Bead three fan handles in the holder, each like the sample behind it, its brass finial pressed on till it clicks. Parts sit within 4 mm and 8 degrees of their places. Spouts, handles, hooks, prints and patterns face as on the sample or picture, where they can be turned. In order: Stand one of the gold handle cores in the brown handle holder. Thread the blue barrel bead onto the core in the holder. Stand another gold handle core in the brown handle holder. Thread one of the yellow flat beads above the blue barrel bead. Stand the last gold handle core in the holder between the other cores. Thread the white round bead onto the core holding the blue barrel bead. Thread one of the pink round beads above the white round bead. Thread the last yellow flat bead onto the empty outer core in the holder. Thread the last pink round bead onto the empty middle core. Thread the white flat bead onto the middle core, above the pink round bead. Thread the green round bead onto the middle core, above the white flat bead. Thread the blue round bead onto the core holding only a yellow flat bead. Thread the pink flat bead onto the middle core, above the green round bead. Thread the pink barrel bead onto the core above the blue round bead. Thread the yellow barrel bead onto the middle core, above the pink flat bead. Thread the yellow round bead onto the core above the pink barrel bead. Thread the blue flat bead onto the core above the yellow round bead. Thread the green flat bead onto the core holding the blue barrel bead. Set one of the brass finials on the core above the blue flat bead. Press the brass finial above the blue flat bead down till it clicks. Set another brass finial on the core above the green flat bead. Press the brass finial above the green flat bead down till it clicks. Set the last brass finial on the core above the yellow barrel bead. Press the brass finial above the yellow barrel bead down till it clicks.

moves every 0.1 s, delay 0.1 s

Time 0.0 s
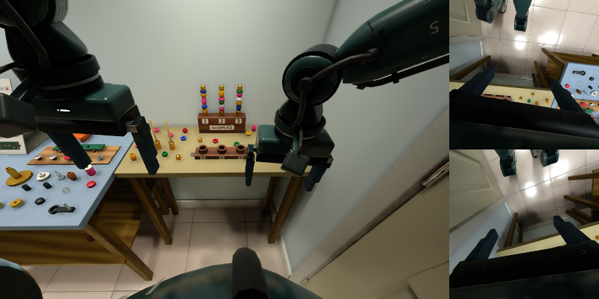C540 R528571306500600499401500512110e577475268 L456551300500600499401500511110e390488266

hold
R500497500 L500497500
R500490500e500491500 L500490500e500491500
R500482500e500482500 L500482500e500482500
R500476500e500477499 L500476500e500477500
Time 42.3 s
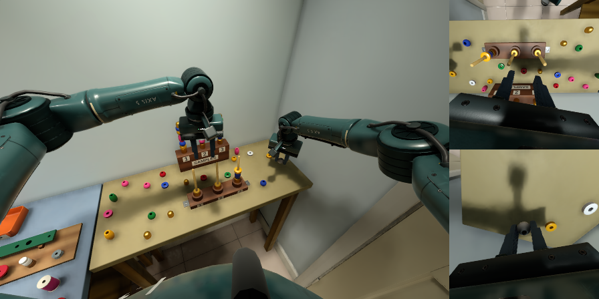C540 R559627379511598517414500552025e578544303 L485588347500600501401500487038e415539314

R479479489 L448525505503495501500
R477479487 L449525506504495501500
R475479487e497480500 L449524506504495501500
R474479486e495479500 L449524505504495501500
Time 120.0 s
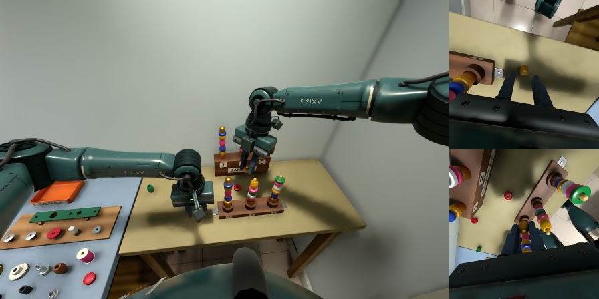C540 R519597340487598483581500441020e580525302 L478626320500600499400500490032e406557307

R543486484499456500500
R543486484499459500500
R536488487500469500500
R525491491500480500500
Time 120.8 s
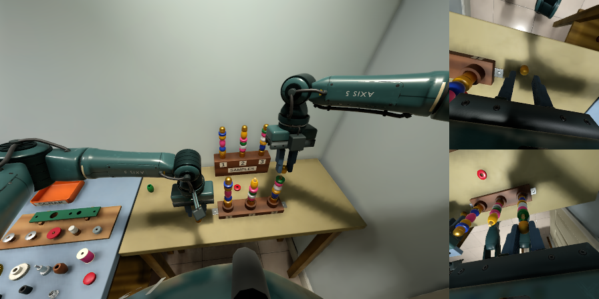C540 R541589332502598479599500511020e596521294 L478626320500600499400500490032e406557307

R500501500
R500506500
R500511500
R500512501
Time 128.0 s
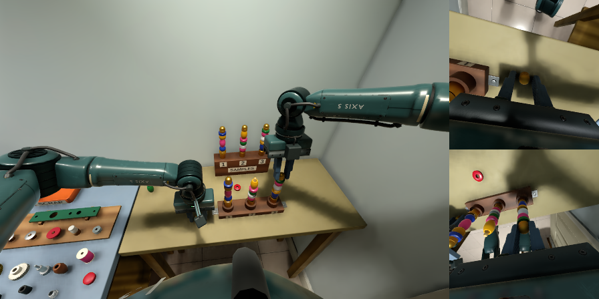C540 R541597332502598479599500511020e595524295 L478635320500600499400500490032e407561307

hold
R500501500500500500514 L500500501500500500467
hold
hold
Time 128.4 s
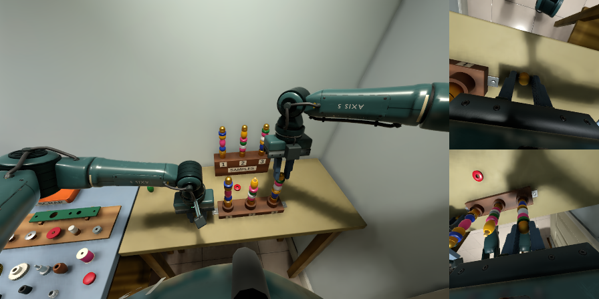C540 R541597332502598479599500511025e595524295 L478635320500600499400500490027e407561307

hold
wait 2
R500499500 L500499500
R501492501 L500491499
R504484502 L501481499
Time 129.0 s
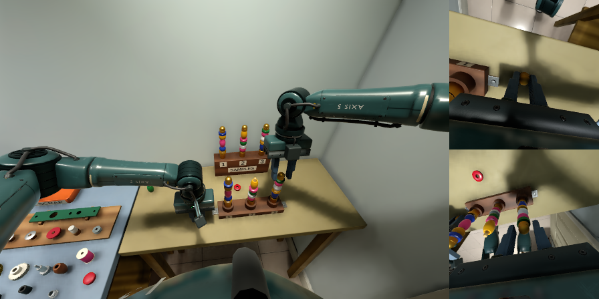C540 R541596332502598478599500511034e595524295 L478635320500600499400500490019e407561307

R511474506 L506468497
R519467510e506484492 L511459495e505480508
R526465514 L519455492
R530465516 L526457490
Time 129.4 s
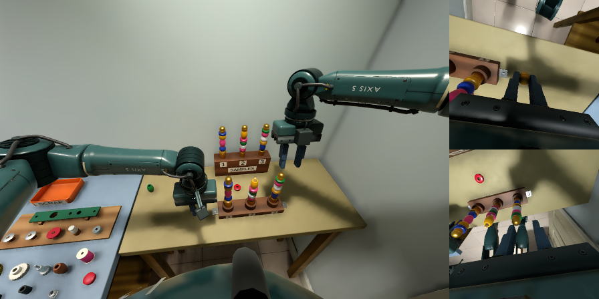C540 R547585335502598479599500511034e597520293 L481621318500600500400500490019e407556308

R531467516 L533461491
R529470515 L537465493
R522477512 L541469498
R515485509 L543472504
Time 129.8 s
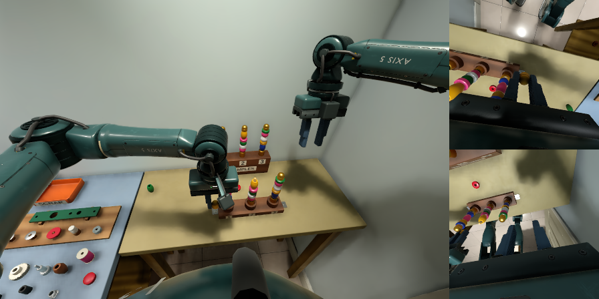C540 R558573341502598479599501511034e599516290 L493606315499600499400499490019e418549315

R507493504 L543474512
L541475519
R500500500 L537476526
L531478528
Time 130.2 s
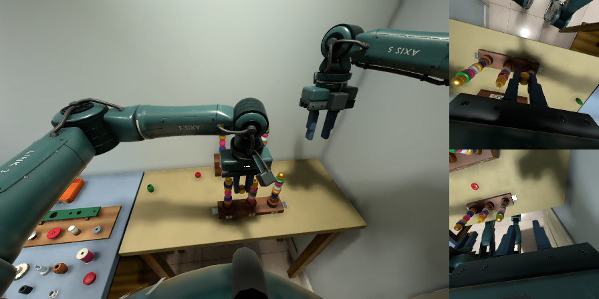C540 R562569343502598479599500511034e599514290 L513593321499600499400499490019e437544319

L523483524
L514489517
L507495510
L502498504
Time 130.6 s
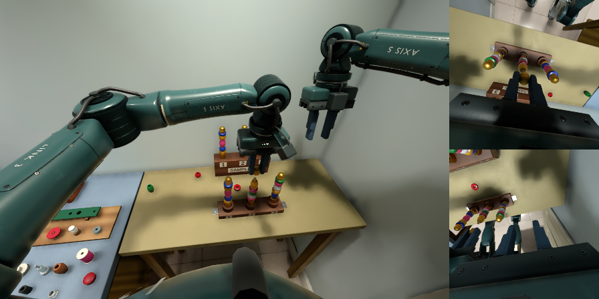C540 R562569343502598479599500511034e599514290 L522587329499600499400499490019e448539319

hold
hold
L500508500
L500516500
L499518500
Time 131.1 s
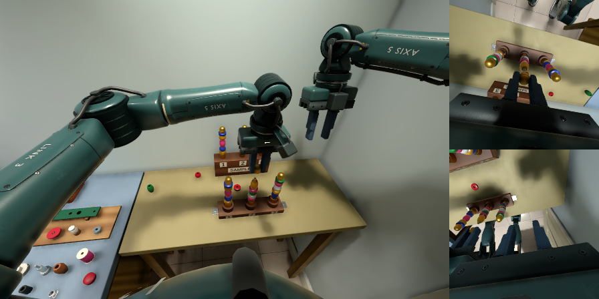C540 R562569343502598479599500511034e599514290 L522588330499600500400499490019e449539319

L499514500
L500511500
L500510500
L500508500
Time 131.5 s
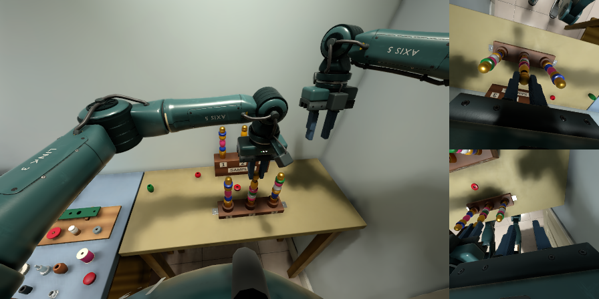C540 R562569343502598479599500511034e599515290 L522594330499600500400499490019e448543319

L500505500500500500510
L500502500500500500509
L500501500
hold
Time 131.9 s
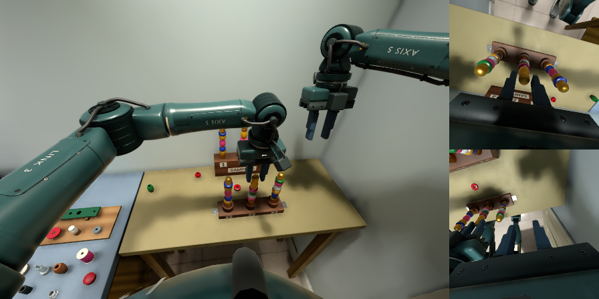C540 R562569343502598479599500511034e599515290 L522596330499600499400499490029e448544319

L500499500
L500494500
L500489500
L500486500
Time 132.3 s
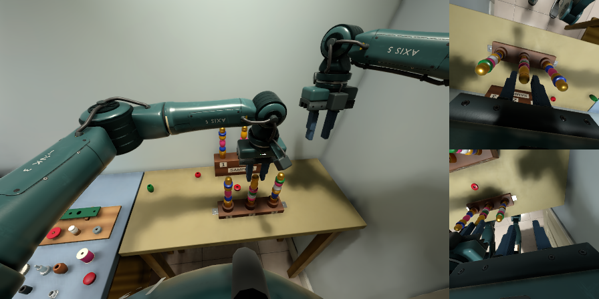C540 R562569343502598479599500511034e599514290 L522595330499600499400499490028e448543319

L500487499
L500491499
hold
hold
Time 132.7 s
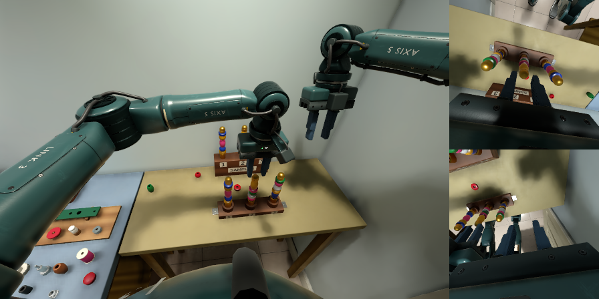C540 R562569343502598479599500511034e599515290 L522591330499600499400499490028e448541319

L500500500500500500472
hold
hold
hold
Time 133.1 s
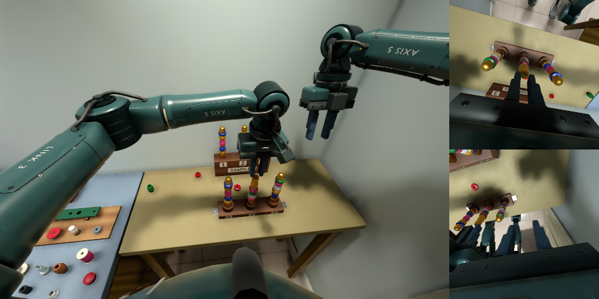C540 R562569343502598479599500511034e599514290 L522590330499600499400499490010e448541319

hold
hold
L500502501
L500507501
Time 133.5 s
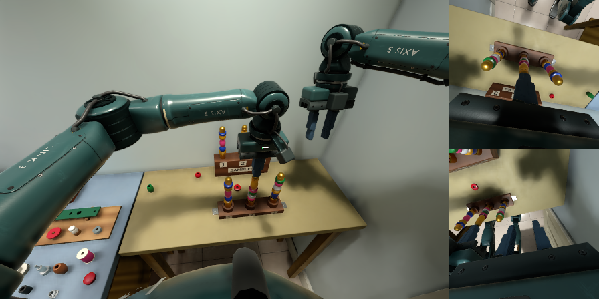C540 R562569343502598479599500511034e599514290 L522591330499600500400499490000e448541319

L500513500
L500516500
L499520500
L499522500
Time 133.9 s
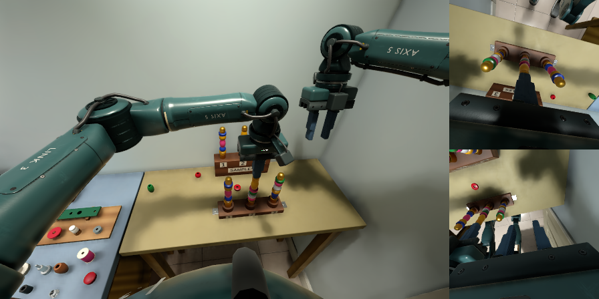C540 R562569343502598479599500511034e599515290 L523592331500600501400500490000e448542320

L498523500
hold
hold
L498516499
L498510499
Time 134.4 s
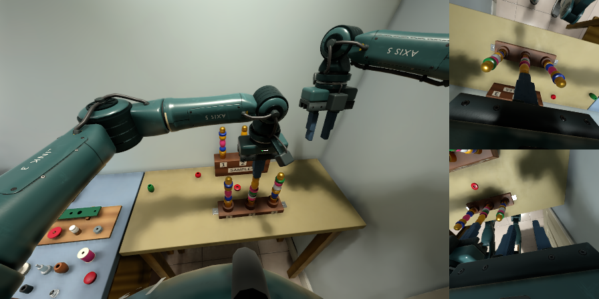C540 R562569343502598479599500511034e599515290 L523593331500600501400501490000e448542320

L498503500
L499498500499500500528
L500496500
hold
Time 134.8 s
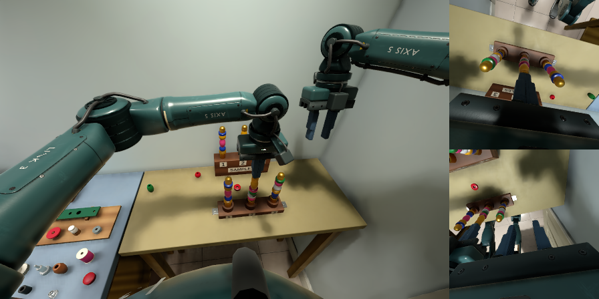C540 R562569343502598479599500511034e599514290 L522592330500600499400500490004e448541319

hold
hold
hold
L500502500
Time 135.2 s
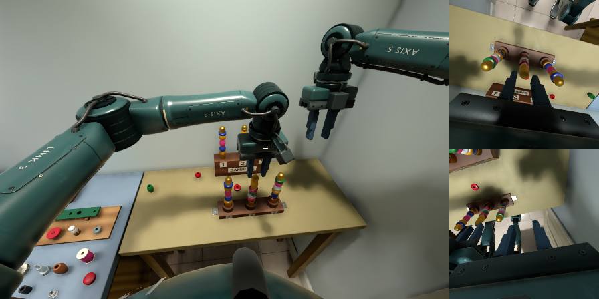C540 R562569343502598479599500511034e599514290 L522591330500600499400500490028e448541319

L500507500
L500512500
L499513500
L499511500
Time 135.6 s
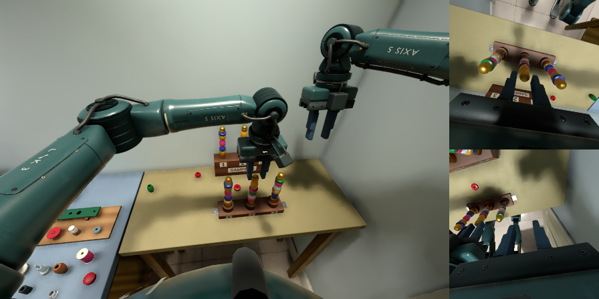C540 R562569343502598479599500511034e599514290 L522594330500600499400500490028e448542319

L500507500
hold
hold
L500499500500500500472
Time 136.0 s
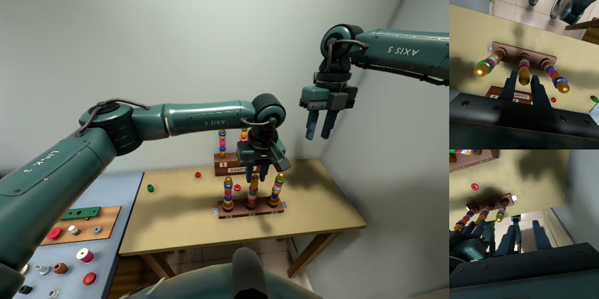C540 R562569343502598479599500511034e599514290 L522597330500600499400500490028e448544319

hold
L500500500
hold
L500500500
L500499500
L500497500
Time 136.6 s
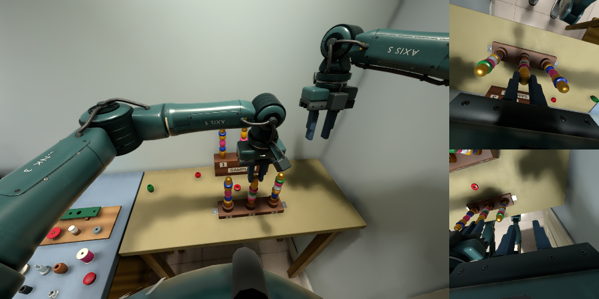C540 R562569343502598479599500511034e599514290 L522597330500600499400500490019e448544319

L500495500
L500495500
hold
hold
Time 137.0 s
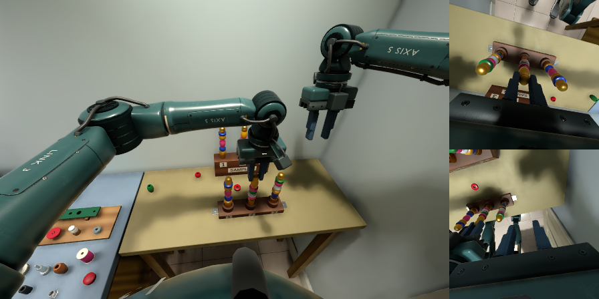C540 R562569343502598479599500511034e599514290 L522595330500600499400500490019e448543319

hold
L500502500
L500504500
L500504500
L500504500500500500514
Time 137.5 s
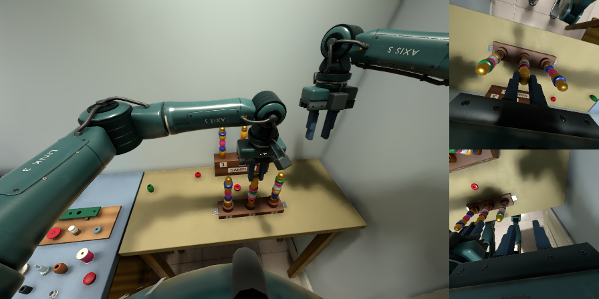C540 R562569343502598479599500511034e599514290 L522596330500600499400500490019e448543319

hold
hold
L500500500
L500499500
